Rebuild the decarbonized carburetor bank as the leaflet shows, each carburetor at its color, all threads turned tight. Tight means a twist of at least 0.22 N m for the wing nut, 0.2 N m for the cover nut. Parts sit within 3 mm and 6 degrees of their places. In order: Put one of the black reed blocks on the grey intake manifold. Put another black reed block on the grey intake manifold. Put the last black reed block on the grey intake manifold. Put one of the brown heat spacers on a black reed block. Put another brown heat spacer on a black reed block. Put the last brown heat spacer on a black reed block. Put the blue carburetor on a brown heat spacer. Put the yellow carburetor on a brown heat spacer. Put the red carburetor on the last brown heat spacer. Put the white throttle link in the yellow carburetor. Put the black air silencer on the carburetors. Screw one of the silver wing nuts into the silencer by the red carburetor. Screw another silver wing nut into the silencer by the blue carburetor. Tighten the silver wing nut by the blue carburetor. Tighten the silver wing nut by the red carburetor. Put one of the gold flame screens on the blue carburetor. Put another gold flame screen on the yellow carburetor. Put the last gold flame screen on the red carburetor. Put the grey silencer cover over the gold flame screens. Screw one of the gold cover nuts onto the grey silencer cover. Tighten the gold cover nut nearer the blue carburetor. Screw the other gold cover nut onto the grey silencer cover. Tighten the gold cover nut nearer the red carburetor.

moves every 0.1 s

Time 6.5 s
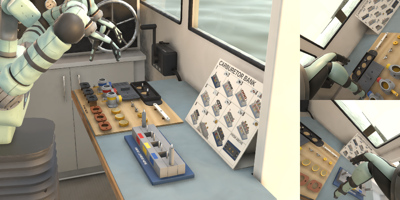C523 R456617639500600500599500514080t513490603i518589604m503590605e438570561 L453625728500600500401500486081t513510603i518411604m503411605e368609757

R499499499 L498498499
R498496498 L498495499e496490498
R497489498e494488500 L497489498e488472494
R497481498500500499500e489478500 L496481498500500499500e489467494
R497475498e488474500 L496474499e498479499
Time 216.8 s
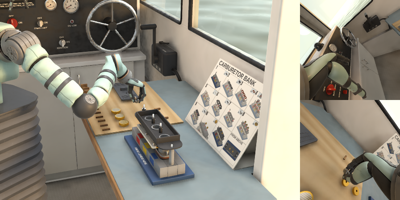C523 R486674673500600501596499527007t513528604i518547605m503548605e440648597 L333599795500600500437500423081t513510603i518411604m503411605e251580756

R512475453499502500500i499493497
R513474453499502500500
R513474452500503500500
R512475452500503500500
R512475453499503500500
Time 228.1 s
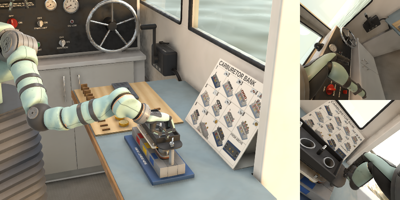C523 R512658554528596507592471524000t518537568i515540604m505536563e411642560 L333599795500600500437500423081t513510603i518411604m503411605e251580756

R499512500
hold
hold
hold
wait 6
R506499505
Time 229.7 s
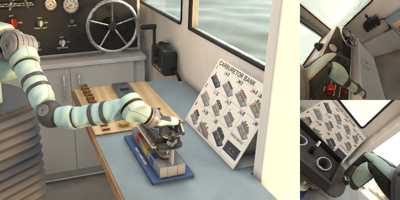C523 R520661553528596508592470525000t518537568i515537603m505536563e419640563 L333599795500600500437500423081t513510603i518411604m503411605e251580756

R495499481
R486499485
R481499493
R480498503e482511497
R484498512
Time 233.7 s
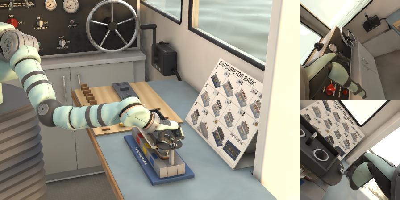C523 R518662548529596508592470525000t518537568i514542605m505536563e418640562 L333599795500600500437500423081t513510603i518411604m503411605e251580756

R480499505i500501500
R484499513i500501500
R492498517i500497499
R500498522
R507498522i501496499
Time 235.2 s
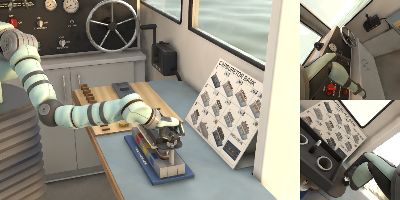C523 R520661555528596508592471526000t518536568i516534602m505536563e420641564 L332599796500600500437500423081t513510603i518411604m503411605e251580756

Ri498508503
Ri498509503
Ri498510503
R501500493i498510503
R498500499i497511504
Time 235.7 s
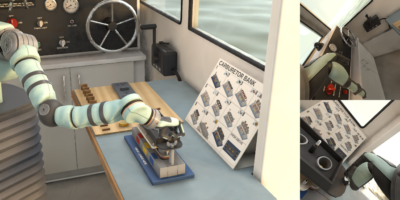C523 R519661554528596508592470525000t518536568i515535603m505536563e419641564 L332599796500600500437500423081t513510603i518411604m503411605e251580756

R496498504
R497488504i497511503
R498477503i498508502
R496466506500499500500i499504501
R493461513500498500500i501496499e499488491
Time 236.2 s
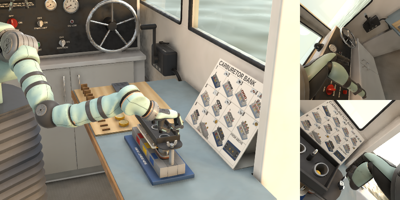C523 R518653556528596508592471526000t518537568i513549607m505536563e417639561 L333599795500600500436500423081t513510603i518411604m503411605e251580756

R487469526500497500500i501493498e494496493
R481481537500496500500e488504495
R479493542500495500500i501496499e486509498
R478502544501494500500i501496499e486511501
R478506545501494501500i500497499e487512503
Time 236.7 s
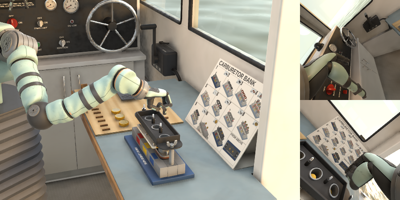C523 R509645576528596509590470533000t518537568i515541605m505536563e411641559 L333599795500600500437500423081t513510603i518411604m503411605e251580756

R479506545501494501500i500499500e489512504
R479507545501494500500e491512504
R478507545501494500500e492512505
R478507544500494500500e494511506
R479507544500494500500e496511508
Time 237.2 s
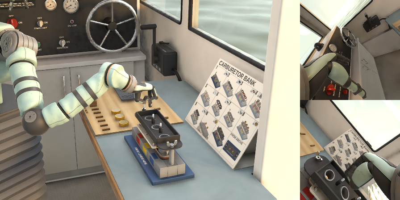C523 R498649601527596512586471542000t518537568i515541605m505536563e406647562 L333599795500600500437500423081t513510603i518411604m503411605e251580756

R480509543501495501500e497511509
R481510540501495501500e498511510
R484513532501495500500
R489516522
R494517512500498500500
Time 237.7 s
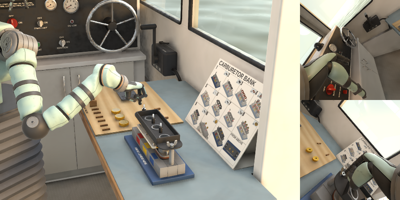C523 R489656621526596515583470548000t518537568i515541605m505536563e404654568 L333599795500600500437500423081t513510603i518411604m503411605e251580756

R497515504
R499508500
hold
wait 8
R500499499
hold
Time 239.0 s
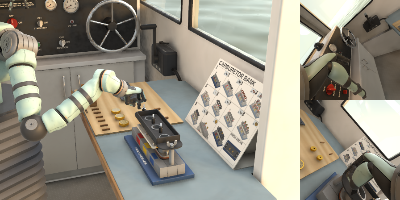C523 R488661622525596515582471549000t518537568i515541605m505536563e402656569 L333599795500600500437500423081t513510603i518411604m503411605e251580756

hold
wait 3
R506498505
R512498511
R517499506
R519499498
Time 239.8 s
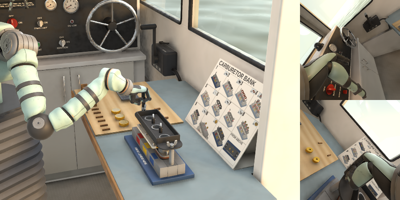C523 R494661624525596515582471549000t518537568i515537604m505536563e407656571 L333599795500600500437500423081t513510603i518411604m503411605e251580756

R515499489e507498501
R508498482e500498497
R499499480i499504501
R490499482
R483499489
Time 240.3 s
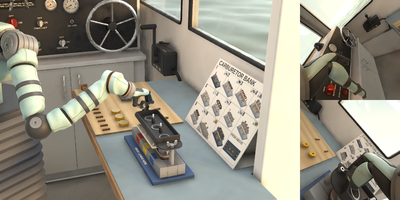C523 R495661617525596515582471549000t518537568i514545606m505536563e406654569 L333599795500600500437500423081t513510603i518411604m503411605e251580756

R480499498i500499500
R483499508
R488499516i501495499
R497499522i500497499
R507499521i501496499
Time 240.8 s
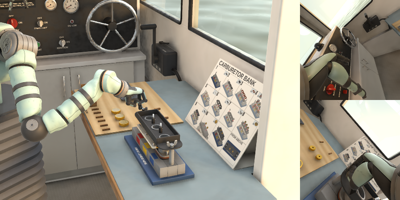C523 R490661622526596515582471549000t518537568i515539604m505536563e403656569 L333599795500600501437501423081t513510603i518411604m503411605e251580756

R515498513i500498499e517502511
R519499502
R517499491
R512499483
R503499480i499504502
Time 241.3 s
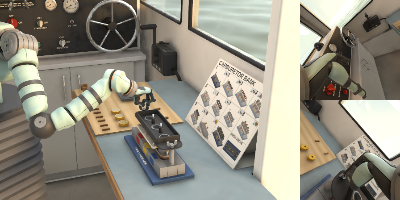C523 R497661621525596515582471549000t518537568i515538604m505536563e409655571 L333599796500600500437500423081t513510603i518411604m503411605e251580756

R493499480i499502501
R484499486
R480499495i500499500
R482499506
R486499514i500498499e496507506
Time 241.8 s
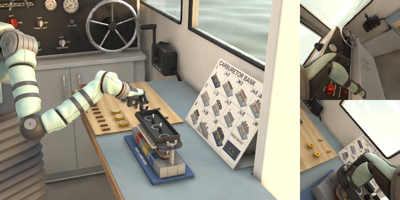C523 R490661618526596515582471549000t518537568i514542605m505536563e402655568 L333599795500600500437500423081t513510603i518411604m503411605e251580756

R495499518i500497499
R505499519
R514499514i500501500
R518499506i500501500
R518499495i499504501
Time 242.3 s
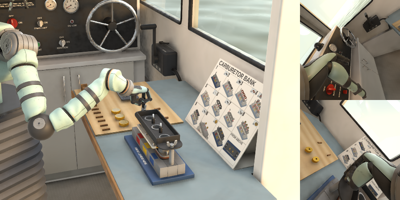C523 R495661624525596515582471549000t518536568i515535603m505536563e408656572 L333599795500600500437500423081t513510603i518411604m503411605e251580756

R514499486i499506502
R505499481i499507502
R496499479i499506502
R487499484e484501493
R481499492i499502501
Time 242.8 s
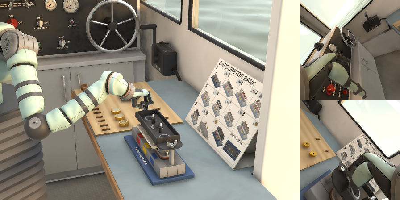C523 R494661617525596515582471549000t518537568i514544606m505536563e405655569 L333599795500600500437500423081t513510603i518411604m503411605e251580756

R480499502i500499500
R484499511i500498500
R492499518
R501499522i500498499
R511499517
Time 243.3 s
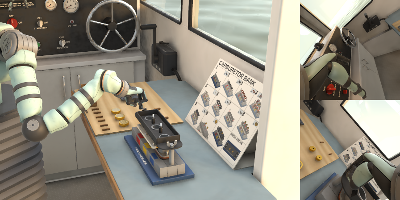C523 R490661623526596515582470549000t518537568i515540604m505536563e403657570 L332599795500600500437501423081t513510603i518411604m503411605e251580756

R518500509
R519500498
R516499488e508497501
R508499482i499504502
R499499480i499504502
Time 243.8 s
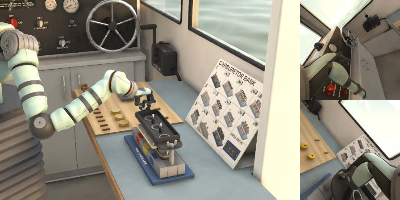C523 R497661620525596515582471549000t518537568i514544606m505536563e409655571 L333599796500600500437500423081t513510603i518411604m503411605e251580756

R489499483i500498499
R482499489i501495498
R480499500
R482499509i501496499
R489499514
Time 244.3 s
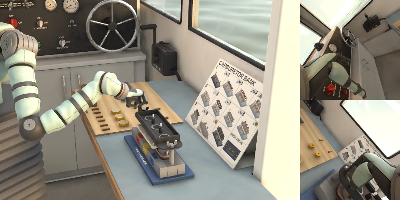C523 R489662618526596515582471549000t518537568i515538604m505536563e401656568 L333599795500600500437500423081t513510603i518411604m503411605e251580756

R497499516
R504499515e510505510
R508499512i499501500
R511499507
R512499502i499501500
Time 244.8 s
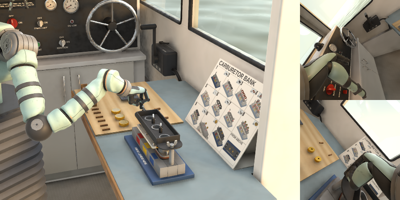C523 R492662625525596515582471549000t518536568i515535603m505536563e406657572 L333599795500600500437500423081t513510603i518411604m503411605e251580756

R511498498i499503501
R510498495
R510499492i499505502
R509499490
R507499491500501500500i498507503
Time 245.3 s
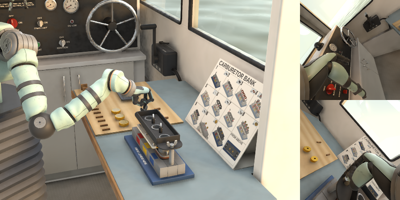C523 R496661624525596515582471549000t518536568i516533602m505536563e409656572 L332599796500600500437500423081t513510603i518411604m503411605e251580756

Ri498509503
Ri498510504
Ri498511504
Ri497512504
Ri497513504
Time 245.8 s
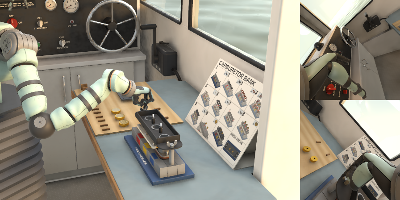C523 R496661624525596515582471549000t518536568i516533602m505536563e409656572 L332599796500600500437500423081t513510603i518411604m503411605e251580757

hold
Ri497514504
R504498493i497515505
R500495498i497516505
R496490502i496516505
R497481502i496516504
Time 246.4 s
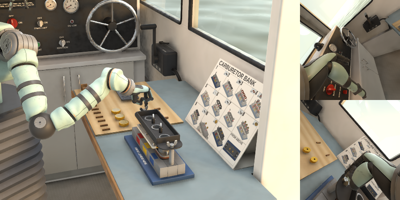C523 R495660624525596515582471549000t518537568i514544606m505536563e409656571 L333599795500600500436500423081t513510603i518411604m503411605e252580757

R498475501i497511502e510491495
R498483500i500499500
Ri502489498
Ri502488497
Ri501493498
